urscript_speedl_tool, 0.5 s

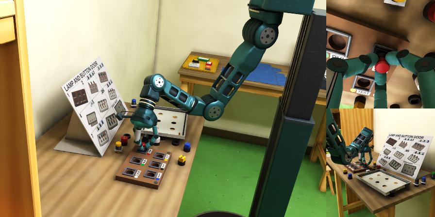R -20 648 1067, 1 100 2, 40 -2 92, 15, tips 0 -13 152, 15 9 152, -15 9 152. Base. Camera 696, 4 42 91, 100 -9 0

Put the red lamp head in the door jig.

speedl(in_tool([0.000, 0.001, 0.002, -0.01, 0.01, 0.01]), a=5)
rq_move(223)
set_thumb([0.000, -0.031, 0.014])
set_index([0.038, 0.022, 0.022])
set_middle([-0.038, 0.021, 0.021])
set_base([0.000, 0.000, 0.000])
